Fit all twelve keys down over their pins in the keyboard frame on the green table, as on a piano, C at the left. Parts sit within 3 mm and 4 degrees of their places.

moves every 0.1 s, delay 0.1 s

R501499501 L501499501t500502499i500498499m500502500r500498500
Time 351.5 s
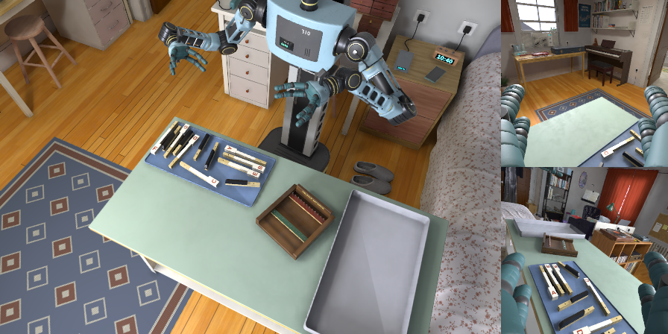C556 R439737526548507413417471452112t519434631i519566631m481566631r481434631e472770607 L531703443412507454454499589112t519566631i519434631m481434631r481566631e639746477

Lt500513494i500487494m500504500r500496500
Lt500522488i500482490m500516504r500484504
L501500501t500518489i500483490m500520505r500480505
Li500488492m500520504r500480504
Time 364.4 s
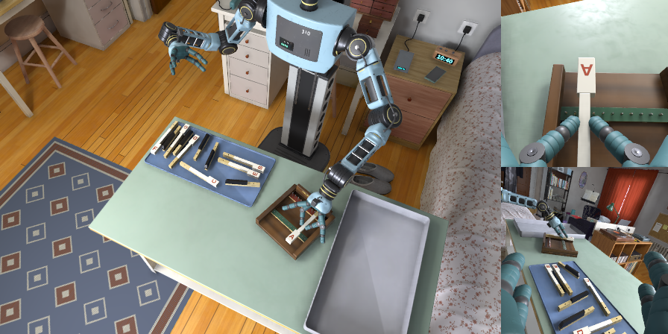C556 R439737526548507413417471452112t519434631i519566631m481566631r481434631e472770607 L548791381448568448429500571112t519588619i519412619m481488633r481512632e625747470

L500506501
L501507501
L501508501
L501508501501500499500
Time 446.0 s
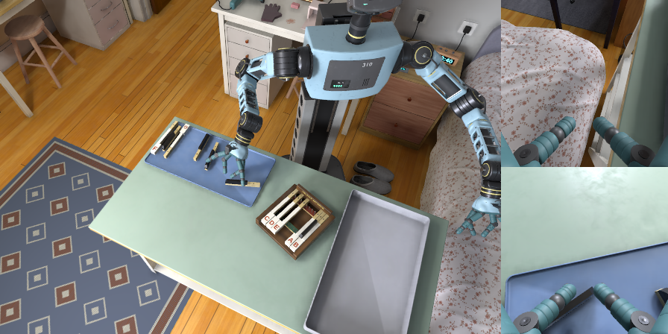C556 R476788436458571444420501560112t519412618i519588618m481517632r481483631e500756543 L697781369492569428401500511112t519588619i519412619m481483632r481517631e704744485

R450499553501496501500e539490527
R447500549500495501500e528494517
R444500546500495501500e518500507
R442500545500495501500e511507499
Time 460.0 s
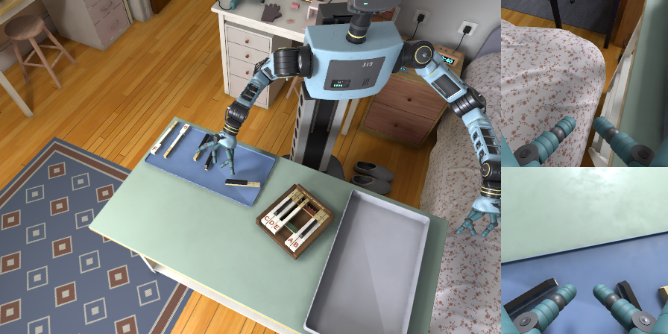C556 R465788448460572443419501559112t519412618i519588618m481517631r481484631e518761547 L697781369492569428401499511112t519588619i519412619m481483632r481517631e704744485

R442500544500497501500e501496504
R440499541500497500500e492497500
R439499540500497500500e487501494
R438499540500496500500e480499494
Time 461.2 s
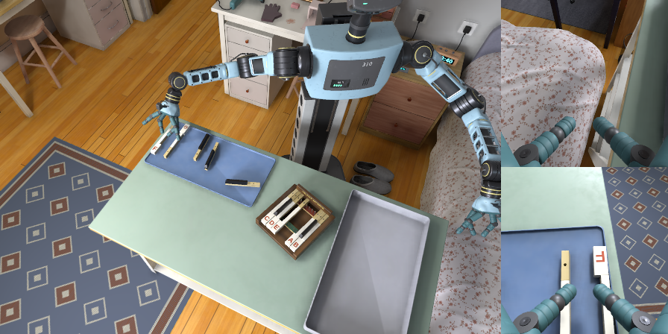C556 R407790486468572438412501547112t519412618i519588618m481517631r481484631e498753545 L697781369492569428401500511112t519588619i519412619m481483632r481517631e704744485

R485517511
R494512505
R499506502501500500500
hold
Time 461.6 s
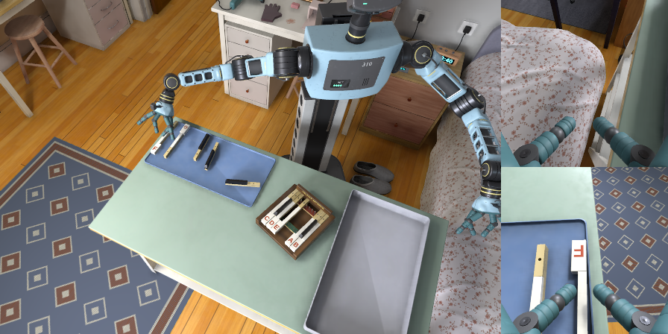C556 R401795490468572438411501546112t519412618i519588618m481517631r481484631e493752541 L697781369492569428401500511112t519588619i519412619m481483632r481517631e704744485

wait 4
R501500501
hold
hold
R502504501
R503509502
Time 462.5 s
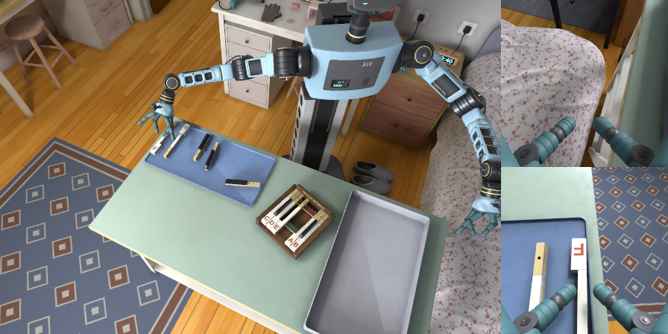C556 R402795490468572438411501546112t519412618i519588618m481517631r481484631e493752541 L697781369492569428401500511112t519588619i519412619m481483632r481517631e704744485

R504515502
R503518502
R501517501
R500515501
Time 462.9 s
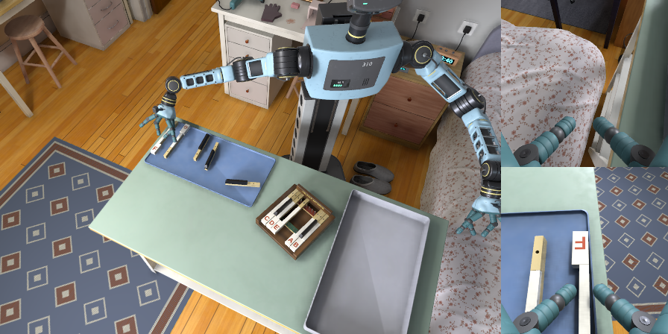C556 R403800490468572438411501546112t519412618i519588618m481517631r481484631e494754540 L697781369492569428401500511112t519588619i519412619m481483632r481517631e704744485

R500510501
R500507501
hold
hold
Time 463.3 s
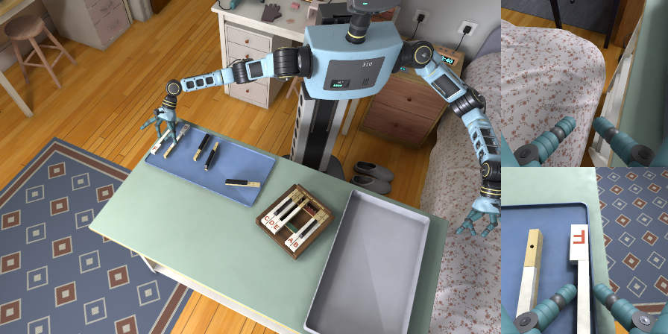C556 R402803490468572438411501546112t519412618i519588618m481517631r481484631e494755539 L697781369492569428401500511112t519588619i519412619m481483632r481517631e704744485

hold
Rm500492500r500508500
Rm500488498r500512498
hold
Rm500487496r500513496
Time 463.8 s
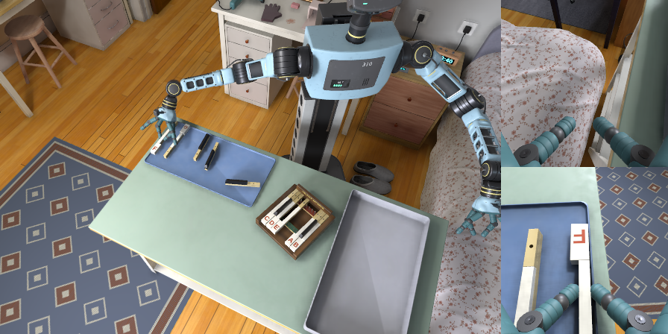C556 R402804490468572438411501546112t519412618i519588618m481512631r481488631e494755539 L697781369492569428401500511112t519588619i519412619m481483632r481517631e704744485

Rm500486496r500515495
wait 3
Rm500486494
hold
hold
R501494501
R501487500
R504473498
R509461494
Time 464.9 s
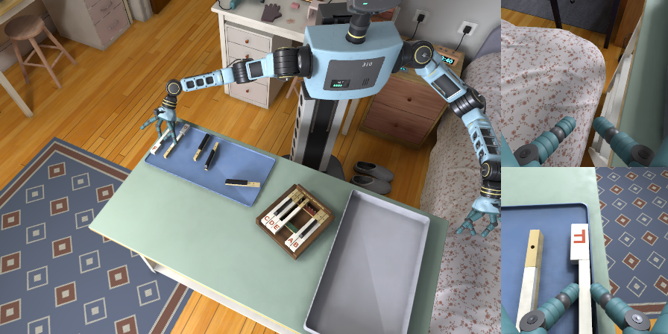C556 R403802490468572438411501546112t519412618i519588618m481512632r481488632e494755539 L697781369492569428401500511112t519588619i519412619m481483632r481517631e704744485

R522458485500502500500
R536463474500503500500
R548475464500503500500
R555484459499503500500e532512510
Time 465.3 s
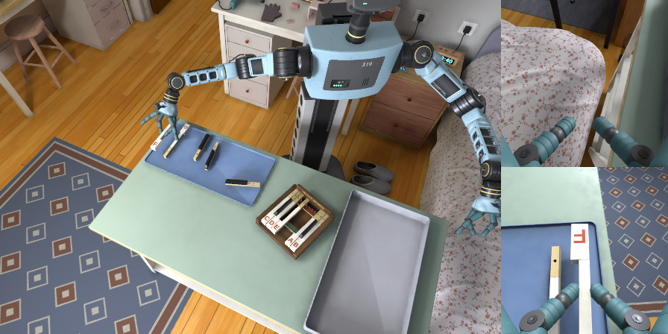C556 R408790486467572439412500548112t519412618i519588618m481512632r481488632e498753545 L697781369492569428401500511112t519588619i519412619m481483632r481517631e704744485

R557492457499503500500e534520501
R558497456499503500500e533522496
R558499456499504500500
R558500456499504499500
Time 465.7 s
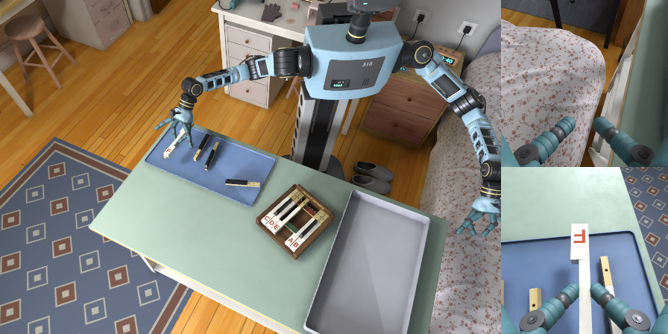C556 R426786473464572441414500552112t519412618i519588618m481512632r481488632e509758547 L697781369492569428401500511112t519588619i519412619m481483632r481517631e703744485

R558499456499504499500
R558499457499503499500
R557500457499503499500
R557500457499503499500e516516485
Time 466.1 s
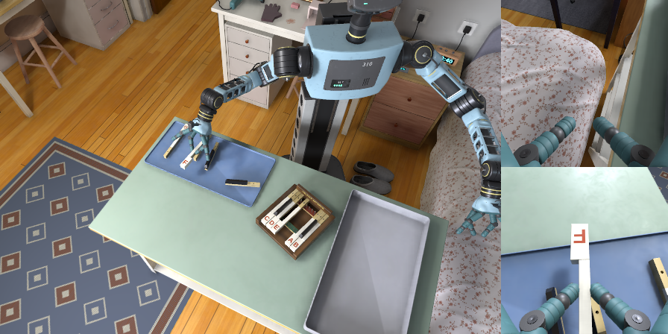C556 R445786459461572443417500556112t519412618i519588618m481512632r481488632e517764544 L697781369492569428401500511112t519588619i519412619m481483632r481517631e703744485

R557500457500503499500e513515482
R557499457500504500500e513516478
R555499456500504500500e514519470
R554498454499504500500e514521465
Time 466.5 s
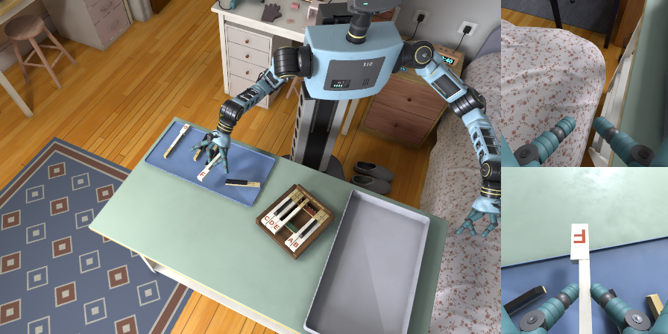C556 R464787444459572444419500559112t519412618i519588618m481512632r481488632e523769538 L697781369492569428401500511112t519588619i519412619m481483632r481517631e704744485

R555499456499503499500
R557499458499503499500
R558499460500503499500
R558499460500504500500e522512460
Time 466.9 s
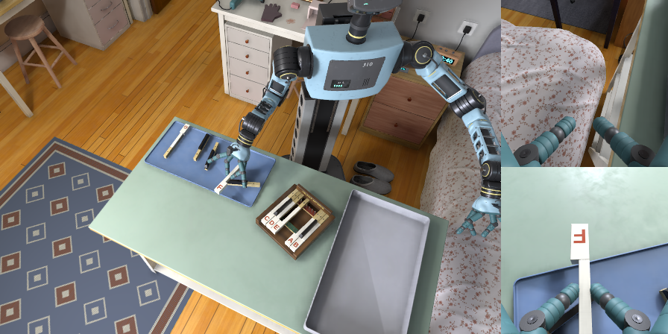C556 R482786430457572446422500563112t519412618i519588618m481512632r481488632e529775527 L697781369492569428401500511112t519588619i519412619m481483632r481517631e704744485

R558499458500504500500e521510458
R557499457499504500500
R557499457499503499500
R557499458499503499500
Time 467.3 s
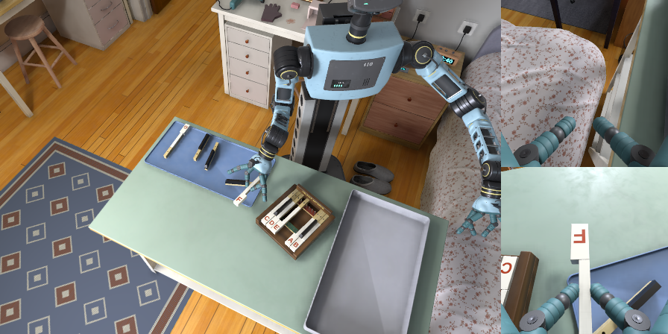C556 R501787416454572448425500567112t519412618i519588618m481512632r481488632e536779513 L697781369492569428401500511112t519588619i519412619m481483632r481517631e704744485

R557499458500503499500e523499455
R556499458500503499500e516497455
R553500461500503500500e505496456
R549503465499503500500e503494460
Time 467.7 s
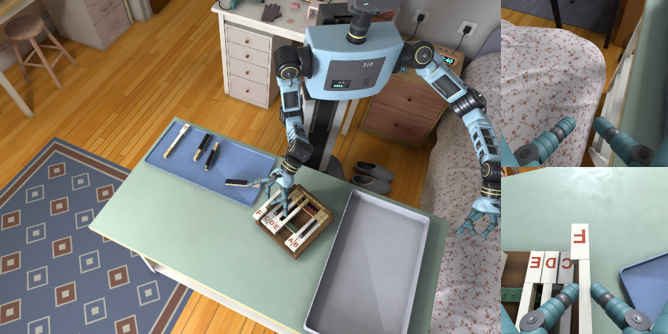C556 R520786402452572450428500570112t519412618i519588618m481512632r481488632e544779499 L697781369492569428401499511112t519588619i519412619m481483632r481517631e704744485

R541506473e505494469
R533508480499502499500e503495476
R522509488e499497484
R514508494e494499490
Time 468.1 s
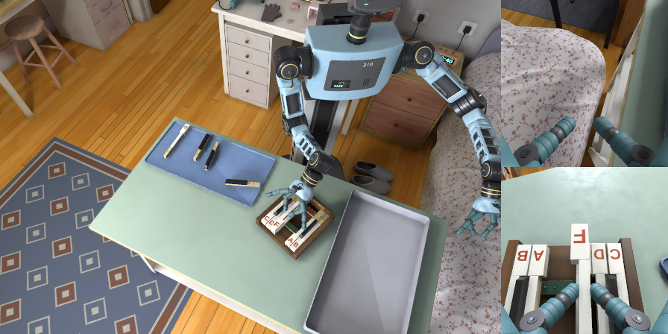C556 R535788392450572452431500572112t519412618i519588618m481512632r481488632e546777488 L697781369492569428401499511112t519588619i519412619m481483632r481517631e704744486

R506506499
hold
hold
R499500501
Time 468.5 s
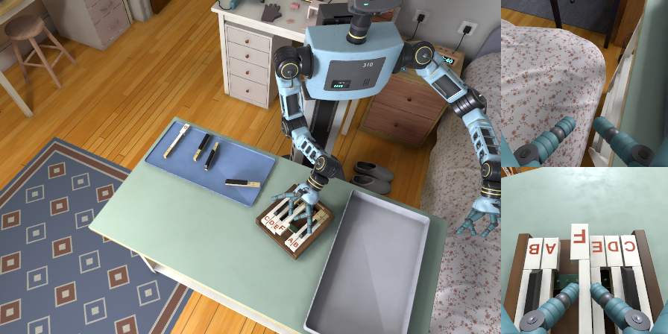C556 R538790390450572452431501573112t519412618i519588618m481512632r481488632e544777486 L697781369492569428401499511112t519588619i519412619m481483632r481517631e704744486

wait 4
R498500501
hold
hold
R498500502500500501500
R499500502499500502500
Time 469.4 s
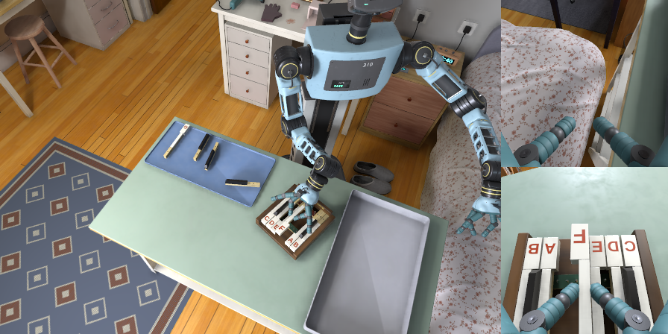C556 R538790390450572452431501572112t519412618i519588618m481512632r481488632e544777486 L697781369492569428401499511112t519588619i519412619m481483632r481517631e704744486

R499500503498500503500
R500500502497500504500
R499502502497500503500
R499503501497500502500
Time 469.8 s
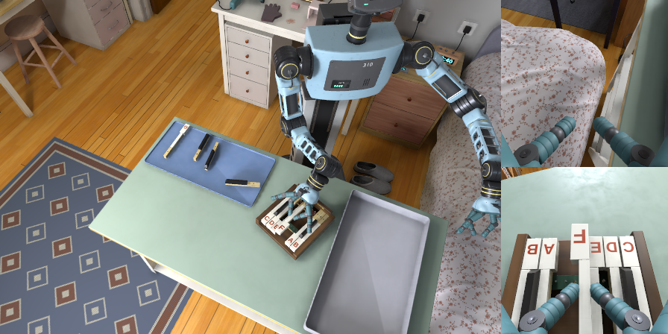C556 R538790391448569450431500572112t519412618i519588618m481512632r481488632e544777487 L697781369492569428401499511112t519588619i519412619m481483632r481517631e704744486

R499505501
R499505501
R499506501
R499506501
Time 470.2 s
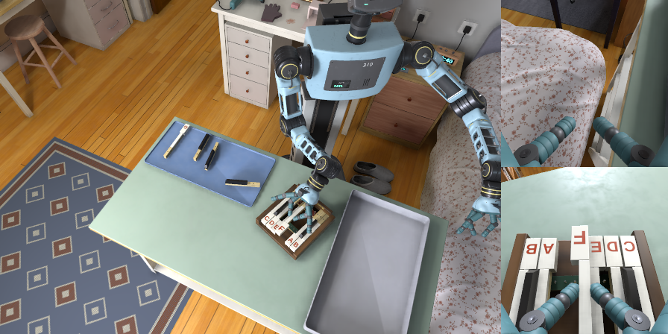C556 R538792391447568449431501572112t519412618i519588618m481512632r481488632e543778488 L697781369492569428401499511112t519588619i519412619m481483632r481517631e704744486

R499506501501499499500
R499506501502499498500
hold
hold
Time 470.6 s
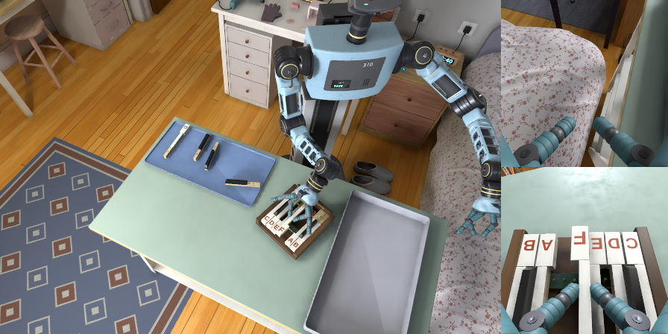C556 R538794391448569449431501572112t519412618i519588618m481512632r481488632e543778489 L697781369492569428401499511112t519588619i519412619m481483632r481517631e704744486

hold
R499500501
hold
hold
Rm500505500r500492500
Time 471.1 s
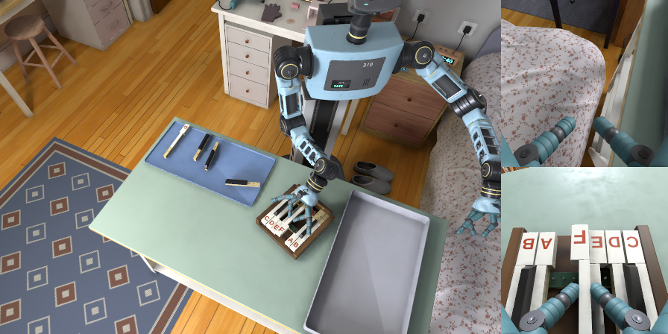C556 R538795391448569450430501572112t519412618i519588618m481512632r481488632e543778489 L697781369492569428401499511112t519588619i519412619m481483632r481517631e704744486

Rm500508500r500490500
Rm500510500r500491499
Rm500505500r500495499
Rm500499499r500501499
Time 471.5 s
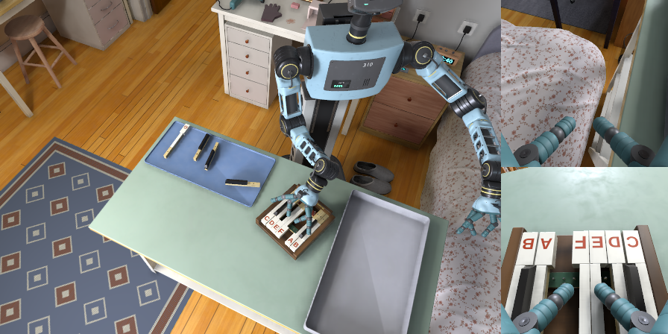C556 R538795391448569450430501572112t519412618i519588618m481519632r481480632e543778489 L697781369492569428401499511112t519588619i519412619m481483632r481517631e704744486

Rr500503500
Rm500497499r500504500
hold
hold
R496494502
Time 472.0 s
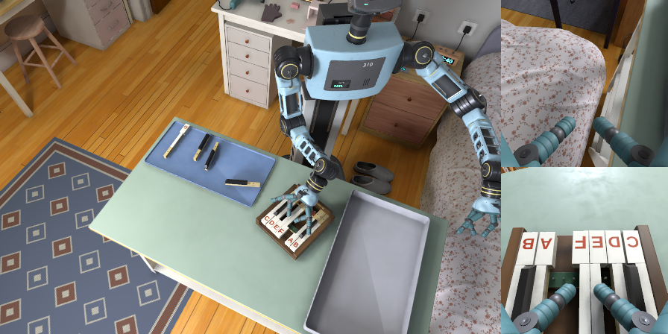C556 R538795391448569450430501572112t519412618i519588618m481517631r481483631e543778489 L697781369492569428401499511112t519588619i519412619m481483632r481517631e704744486

R492489505501500499500
R480484515501499499500
R468483526502498498500
R454486537503496498500e474506530
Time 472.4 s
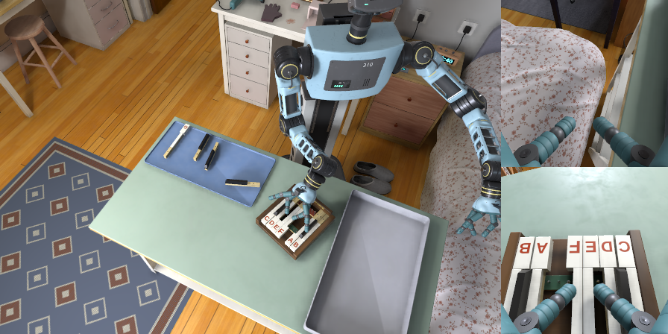C556 R535791393449570450430501571112t519412618i519588618m481517631r481483631e542778489 L697781369492569428401499511112t519588619i519412619m481483632r481517631e704744486

R446490543503495498500e468505537
R441496546504495498500e466503543
R440499548504495498500e468499546
R440500548504496498500e470495548
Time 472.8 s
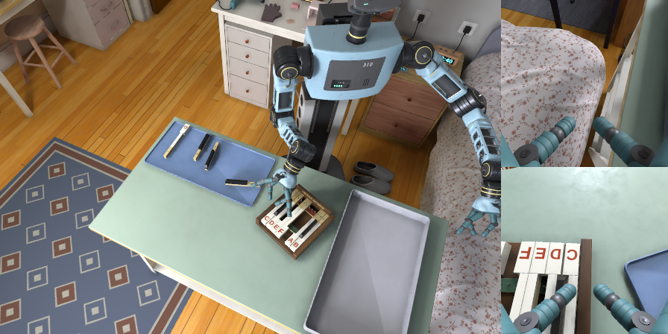C556 R518789406454574450426500567112t519412618i519588618m481517631r481483631e533780501 L697781369492569428401499511112t519588619i519412619m481483632r481517631e704744486

R440500548504495498500e472491549
R439500548504495498500e474488548
R439500547504495498500e477485546
R438499546504496498500e480483543
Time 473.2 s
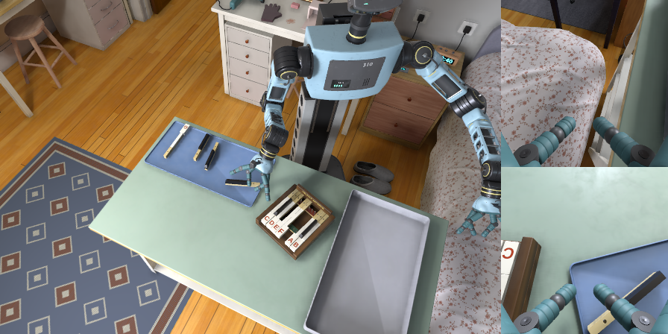C556 R499789422460577450422500563112t519412618i519588618m481517631r481483631e524778517 L697781369492569428401499511112t519588619i519412619m481483632r481517631e704744485

R438499545504496498500e482481539
R441499547503496498500e486479539
R444500551503495498500
R445500552504495498500
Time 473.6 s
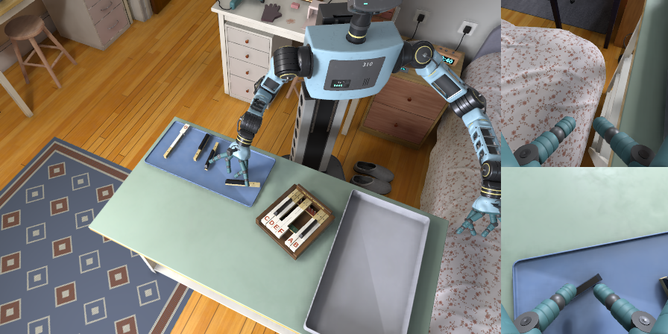C556 R479789436465580451419500558112t519412618i519588618m481517631r481483631e517772531 L697781369492569428401499511112t519588619i519412619m481483632r481517631e704744485

R443500552504495499500
R442499550504496499500
R441499550503496498500
R442499549503496498500
